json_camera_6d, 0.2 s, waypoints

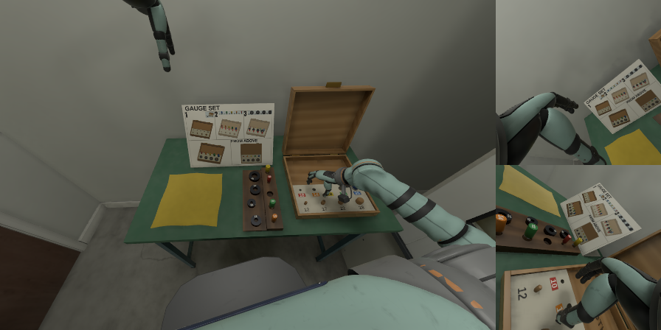R 268 89 642, 1 65 76, -60 -61 52, 59, tips 13 3 105, 18 75 106, 3 75 105. L -162 -219 334, 0 65 76, 25 74 -63, 81, tips 13 10 103, 18 -89 104, 3 -90 105. Base. Head -14 49. Camera 657, 0 -65 -76
{"right": {"position": [0.268, 0.089, 0.642], "rotation": [-0.802, 0.458, -0.384, -0.597, -0.609, 0.522], "gripper": 0.059, "thumb": [0.013, 0.003, 0.105], "index": [0.018, 0.075, 0.106], "middle": [0.003, 0.075, 0.105]}, "left": {"position": [-0.162, -0.219, 0.334], "rotation": [0.970, -0.184, 0.162, 0.245, 0.738, -0.629], "gripper": 0.081, "thumb": [0.013, 0.010, 0.103], "index": [0.018, -0.089, 0.104], "middle": [0.003, -0.090, 0.105]}, "base": [0.000, 0.000, 0.000], "head": [-0.248, 0.851]}

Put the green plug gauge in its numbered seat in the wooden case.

{"right": {"position": [0.131, 0.118, 0.627], "rotation": [-0.800, 0.456, -0.389, -0.599, -0.610, 0.519], "gripper": 0.059, "thumb": [0.013, 0.004, 0.104], "index": [0.018, 0.075, 0.106], "middle": [0.004, 0.075, 0.105]}, "left": {"position": [-0.162, -0.219, 0.334], "rotation": [0.969, -0.186, 0.161, 0.246, 0.738, -0.628], "gripper": 0.081, "thumb": [0.013, 0.010, 0.103], "index": [0.018, -0.089, 0.104], "middle": [0.003, -0.090, 0.105]}, "base": [0.000, 0.000, 0.001], "head": [-0.245, 0.841]}
